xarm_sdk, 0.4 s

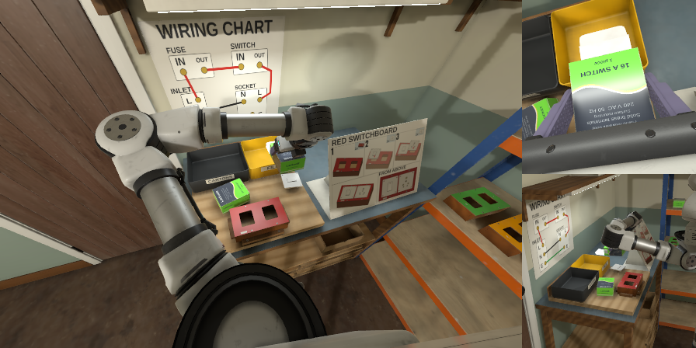R 708 -150 208, 59 10 -80, 17 -99 0, 87. Base. Camera 248 -9 599, 67 -8 -74, -12 -99 0
arm.set_servo_cartesian([707.6, -150.4, 207.8, -179.8, -36.6, 9.5])
arm.set_gripper_position(669)
base.move(0.0, 0.0, 0.0)

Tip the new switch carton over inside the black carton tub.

arm.set_servo_cartesian([718.7, -148.7, 204.2, -179.9, -26.4, 9.6])
arm.set_gripper_position(623)
base.move(0.1, 0.0, 0.0)
